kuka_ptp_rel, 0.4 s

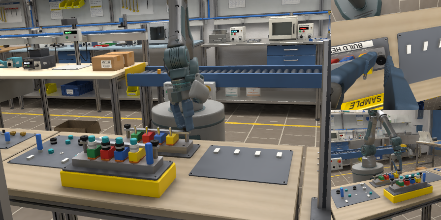R joints -6 14 129 12 33 31, 445 69 84, 8 12 -99, 58 80 15, 24. Torso joints 115. Base. Camera 1765 272 496, -95 -20 -25, -19 98 -6

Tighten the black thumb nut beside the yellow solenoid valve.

PTP_REL {A1 -1.99, A2 -0.82, A3 1.36, A4 -8.75, A5 -3.83, A6 42.37}
GRIP(13.0)
